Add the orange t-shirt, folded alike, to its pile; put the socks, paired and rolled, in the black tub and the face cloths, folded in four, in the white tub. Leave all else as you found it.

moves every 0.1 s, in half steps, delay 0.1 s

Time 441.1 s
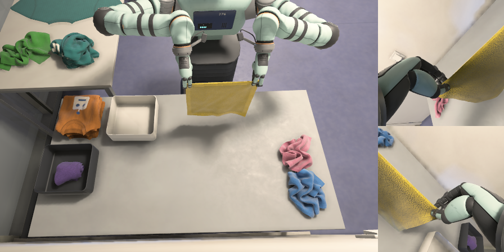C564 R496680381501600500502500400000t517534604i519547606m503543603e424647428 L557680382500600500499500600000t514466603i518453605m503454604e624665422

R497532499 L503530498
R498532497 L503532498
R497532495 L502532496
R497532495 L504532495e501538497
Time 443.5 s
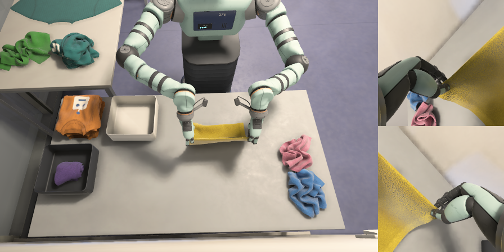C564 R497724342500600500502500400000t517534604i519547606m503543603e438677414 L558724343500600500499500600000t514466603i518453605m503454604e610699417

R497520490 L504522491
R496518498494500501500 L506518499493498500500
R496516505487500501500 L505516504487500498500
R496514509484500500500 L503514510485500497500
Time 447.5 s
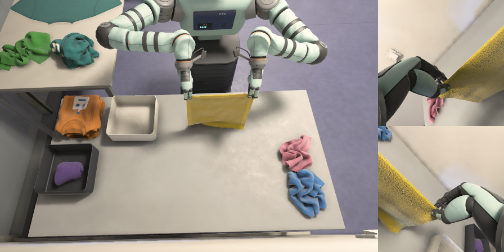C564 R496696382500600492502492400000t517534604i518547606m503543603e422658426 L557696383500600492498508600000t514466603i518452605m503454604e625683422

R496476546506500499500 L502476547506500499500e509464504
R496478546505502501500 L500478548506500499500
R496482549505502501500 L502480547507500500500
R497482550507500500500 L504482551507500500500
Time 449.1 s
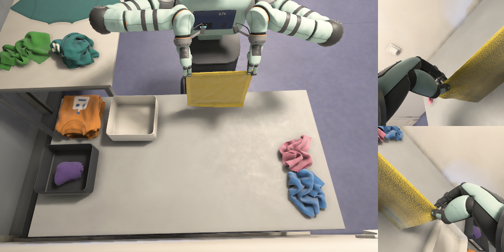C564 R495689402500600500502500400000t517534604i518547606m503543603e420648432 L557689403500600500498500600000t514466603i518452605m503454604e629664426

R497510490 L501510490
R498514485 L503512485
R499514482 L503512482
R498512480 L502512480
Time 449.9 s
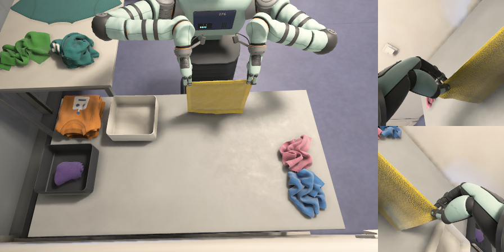C564 R496695393500600500502500400000t517534604i518547606m503543603e421653428 L557695393500600500498500600000t514466603i518452605m503454604e627675423

R499512462 L504512463
R498512460 L505512460
R497510458 L504512459
R498514457 L504512459
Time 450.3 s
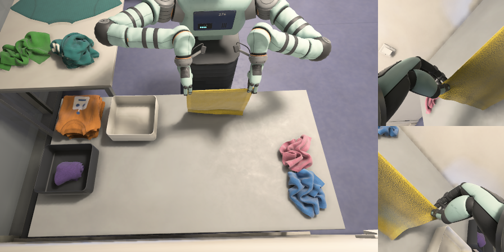C564 R496698384500600500502500400000t517534604i518547606m503543603e422658426 L557698384500600501498499600000t514466603i518452605m503454604e625682422

R498514457 L504514459
R497516458 L504516459e479548496
R498518460 L504518459
R498520460 L504520459
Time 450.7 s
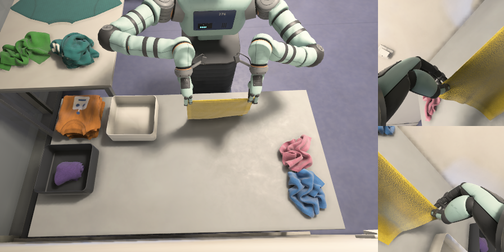C564 R496701375500600500502500400000t517534604i518547606m503543603e424661424 L557701376500600501498499600000t514466603i518452605m503454604e622688421

R498522457 L504522459
R498524457 L504524459
R498524457 L504526459
R497526458 L505524460
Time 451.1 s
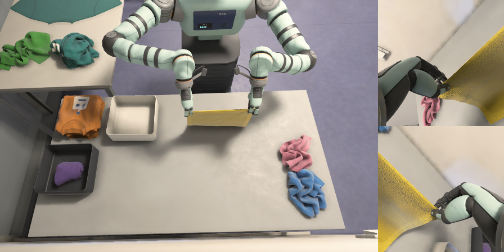C564 R496707365500600500502500400000t517534604i518547606m503543603e427667420 L557707366500600501498499600000t514466603i518452605m503454604e616696420

R498526460 L505524460e478534499
R499526462 L505526460
R499526462 L505528460
R498526460 L505528460
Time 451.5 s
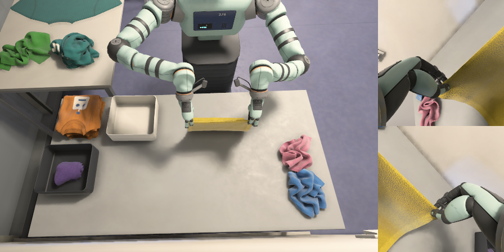C564 R496713356500600500502500400000t517534604i518547606m503543603e431672417 L558713356500600501498499600000t514466603i518452605m503454604e612701419

R497530463 L504530463
R497530463 L505530465
R497530463 L504530463
R498532464 L506532462
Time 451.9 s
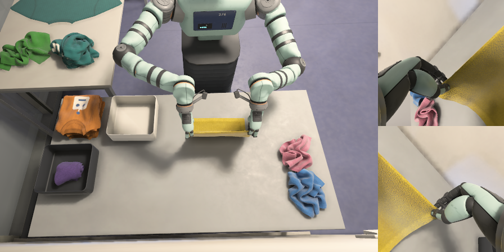C564 R496720347500600500502500400000t517534604i518547606m503543603e435677415 L558720348500600501498499600000t514466603i518452605m503454604e608703418

R500534463 L507532464
R497534463 L505534465
R497532467 L504532467
R496520481 L503520482
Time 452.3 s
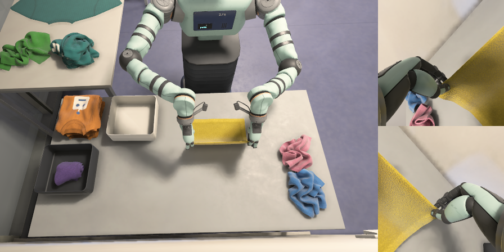C564 R497727339500600500502500400000t517534604i518547606m503543603e440682413 L558727340500600501498499600000t514466603i518452605m503454604e604704417

hold
hold
hold
hold
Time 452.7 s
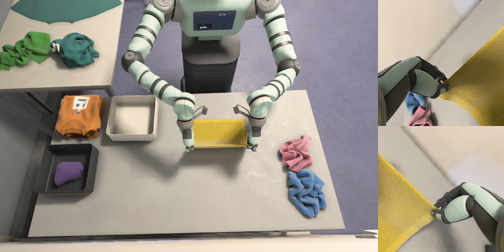C564 R496728338501600500502500400000t517534604i518547606m503543603e441682413 L558728339500600500498500600000t514466603i518452605m503454604e604705417

R499502510494502501500 L505502509495500499500
R498504520489502501500 L505504518488500500500
R496506525487500501500 L505504525486500499500
R496506525487500501500 L504504528486500499500
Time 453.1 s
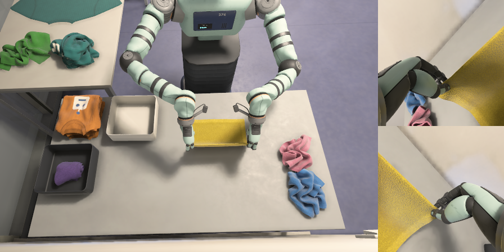C564 R496729341500600493502493400000t517534604i518547606m503543603e437684415 L558729342500600493498507600000t514466603i518452605m503454604e607708420

R497508527487500501500 L504508528486500499500
R495510528487500501500 L504510528486500499500
R495510528487500501500 L504510528487500498500
R496510530486500499500 L505510529487500498500
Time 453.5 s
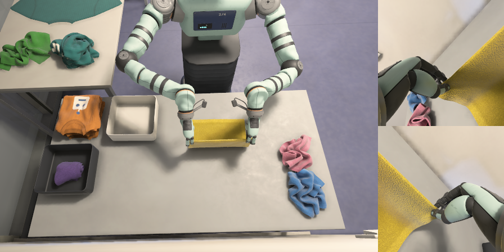C564 R496731346500599483502483401000t517534604i518548606m503543603e432686417 L558731347500598483498517598000t514466603i518452605m503454604e612713424

R497510532484500500500 L504510532486500499500
R496512533484502500500 L503512533484500500500
R497514534484502500500 L504514535484500500500
R498518536485500502500 L504516535486500499500
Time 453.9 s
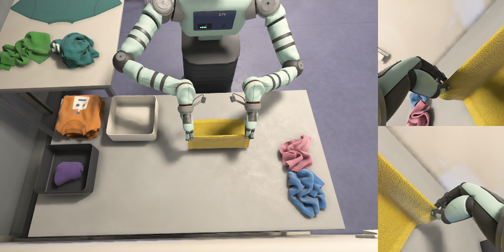C564 R496733352501596471501471404000t517534603i518548606m503543603e428690420 L558733353500596471498529596000t514465603i518452605m503454604e616719430

R496520537485500502500 L505518536485500497500
R496518537484500500500e487524514 L503520537483500498500
R496518537484500500500t498513495e489524513 L503520537484500500500
R497520534484502500500e490528515 L504520535486500499500
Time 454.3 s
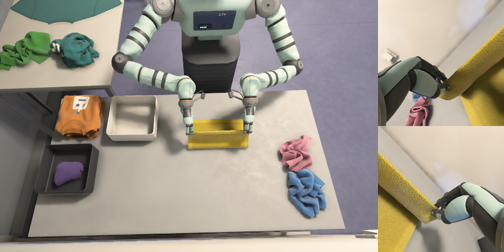C564 R496737359501592460502460408000t517534603i518548606m503543603e425696423 L558737361500592460499540592000t514465603i518452605m503454604e620725437

R498522533486502499500 L504522532487500498500
R497522532488500500500 L504524532487500498500
R497526532491500501500 L503524530490500499500e512516525
R497526532491500501500 L503526530490498499500e511514524
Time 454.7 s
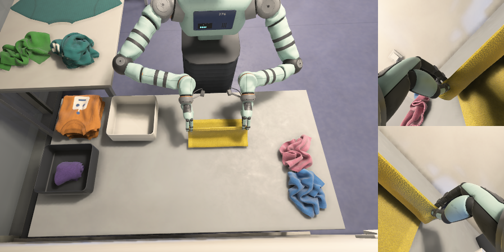C564 R496742366501588452502452412000t517535604i518548606m503544603e424702427 L557742367500588452499548588000t514465603i518452605m503454604e622729443

R496526530491500501500 L503526529490498499500e509516527
R497526527491500501500 L503526526493500500500
R498516517 L504516519495500499500
R498506508497502499500
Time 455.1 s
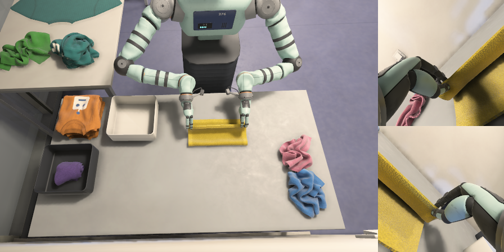C564 R496747370501585448502448415000t517535603i518548606m503544603e423707429 L557747372501585447499553585000t514465603i518452605m503454604e624732448

hold
hold
R498502508501500502500 L504504507502500499500
R499506514503500501500 L502508512504500500500
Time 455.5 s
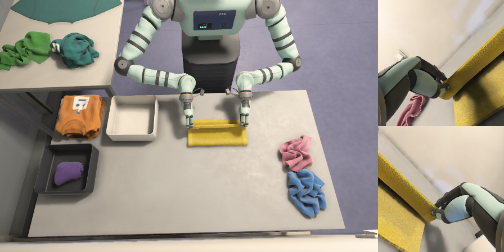C564 R496748371501585448501448415000t517535603i518548606m503544603e423708430 L557748372501585447499553585000t514465603i518452605m503454604e624732448

R499510519503500501500 L503510514
R499510519503500501500 L503510514502500499500
R499510519503500501500 L503510514503500498500
R499510519504500500500 L503510514504500500500
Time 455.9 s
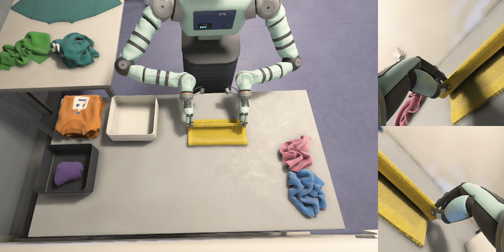C564 R496751375501586450502450414000t517535604i518548606m503544603e423710431 L557750375501586450499550586000t514465603i518452605m503454604e624733450

R499510519e500504500 L503510514504500500500
R501510518503500501500e502504499 L503510514
R501510518504500500500e502506503 L503510514503500498500
R501508518e501506506 L502508512504500500500
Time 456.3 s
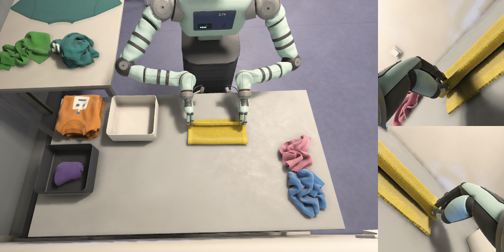C564 R497753378501588452502452412000t517535604i518548606m503544603e423711431 L558753377501588452499548588000t514465603i518452605m503454604e624735452

R499506514503502501500e502506503 L503506510
L503502505
R499498503500500500500
hold
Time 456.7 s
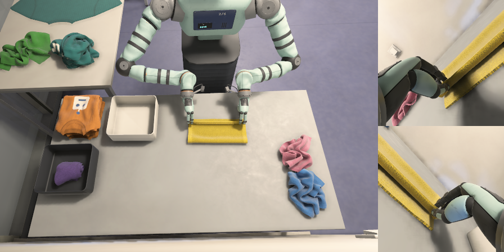C564 R497754380501588453501453412000t516535604i518548606m503544603e423712432 L558754378500588453498547588000t514465603i518452605m503454604e624735453

R499498503
Rt498509497i499490496m501500500 L502498503t500492497i499508497m500502499
R498498504503500501500t497501499i499496498m500503501 L502498503502500499500t499501500i499502499m500498501
R499498505t496493501i499503499m500508502 L503498505t498507501i499497500m500495501
R499498505t496494501i499501499m500505502 L503498505502500499500t498507501
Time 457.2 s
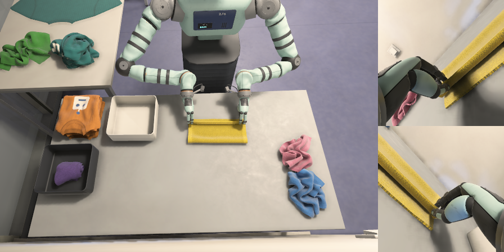C564 R497754380501589454502454411002t516533604i518549606m503546604e423712432 L558754379500589454498546589004t514468604i518451605m503452605e624735453

R499498505502500499500t496489501i500507499m500509501 L503498505502500499500t498511501i500493500m500492500
R500496507t498495500i500503500m500503500 L501496506502500499500t499505501i500497500m500497500
R498496508503500501500t499492500i500507500m500507500 L502494508503500501500t500507500i500493500m500494500
R498494508503500501500t500499500i500501500m500502500 L502494508503500501500t500502500i500498500m500498500
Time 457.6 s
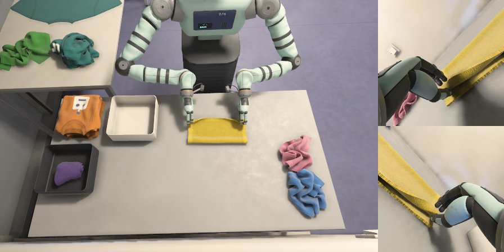C564 R496754381501590456501456410016t512525604i518554605m503553605e422711432 L558754380501590456499544590018t512476605i517446605m503446605e625735453

R499492510504500500500t501495500i500505500m500506500 L503494510504500500500t500505500i500495500m500495500
R497490515506500499500t501498500i500502500m500502500 L503490514506500499500t500502500i500498500m500498500
R495486519507500500500t500495500i500505500m500505500 L504486519506500499500t500504500i500496500m500496500
R495484524507500500500t500498500i500502500m500502500 L504484523507500500500t500502500i500498500m500498500e505498501
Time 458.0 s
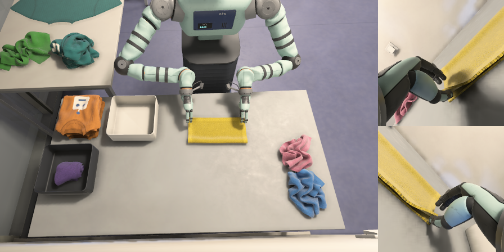C564 R496753384501591459501459409024t513521605i518557605m503558605e421711433 L559753382501591459499541591025t512479604i517442605m503442605e625735454

R494482526505500501500t500496500i500504500m500504500 L505480525507500500500t500504500i500496500m500496500e505498501
R493480525505500501500t500498500i500502500m500502500 L505478525507500500500t500502500i500498500m500498500e504500502
R492478523507500500500t500496500i500504500m500503500 L507478524507500500500t501503500i500497500m500497500
R495478519506500499500 L506478519506500499500
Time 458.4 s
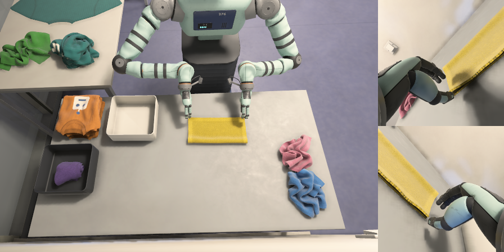C564 R494749389501593464502464407031t512518604i518561605m503562605e419709434 L560748388500593464499536593032t512483604i518438605m503438605e626735455

R497484511i500502500 L502486512
Lt500501500
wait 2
L501496502
hold
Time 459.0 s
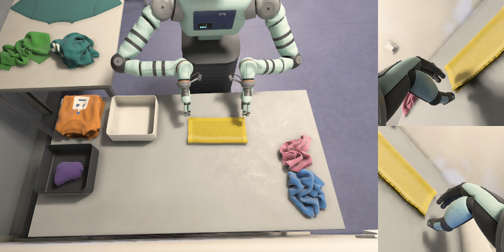C564 R494747390501594465502465406035t512515604i518563605m503563605e418709434 L561747389501594466499534594034t513484604i518437605m503437605e626735455

L504496502
R501498502
hold
hold
hold
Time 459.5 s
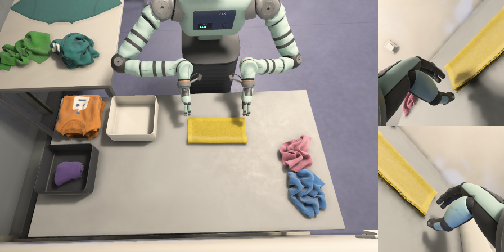C564 R494747390501594465502465406035t512515604i518563605m503563605e418709434 L561747389501594466499534594034t513484604i518437605m503437605e626735456

R497478499503492501500m500501500e489468493 L503482505503500501500t500501500i500499500
R495460496505484501500t500499500i500501500e477442492 L507468508507500500500m500499500
R494454494505480501500 L510464510510500501500
R493456495505478501500t500498500m500501500 L511464512509500499500t500502500i500499500m500498500
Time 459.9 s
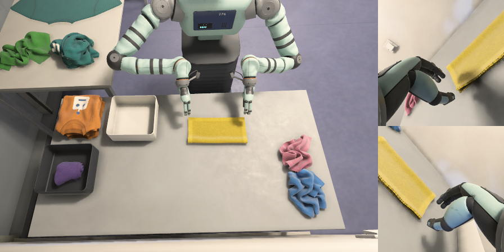C564 R493741389503595469511468406036t512515604i518564605m503564605e414699434 L563742390500595470499530595036t513485604i518436605m503436605e626735454

R494460497505478501500i500501500m500501500 L512464509509500499500i500499500
R495466496505480501500i500501500m500502500 L514466508509500499500i500498500
R497474495505480501500m500501500 L514468508509500499500i500499500
R497482495504480500500 L517470509509500499500
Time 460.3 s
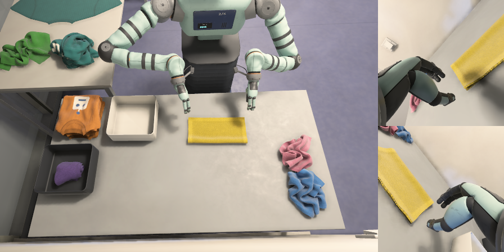C564 R492735389507596473525472407039t512514604i518565605m503565605e410691435 L565736392500597476499524597039t513486604i518435605m503435605e625734453

R498490497504476500500 L518470508509500499500
R499496498503470501500 L520470507507500500500
R499498498500468500500 L520472507507502500500e513482486
R500498496499468498500 L522472506509502499500e515478487
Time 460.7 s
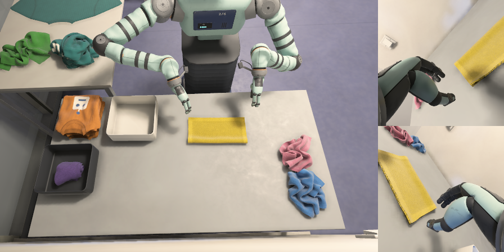C564 R492733387512597477546474415039t512514604i518565605m503565605e406684440 L570729394500599483500517599039t513486604i518435605m503435605e626732450

R500498496500468500500 L525472507508502498500e516478488
R499498498500468500500 L526474508506502499500
R499498498500470500500 L527474507507502500500
R501498497500470500500 L529474506507502500500
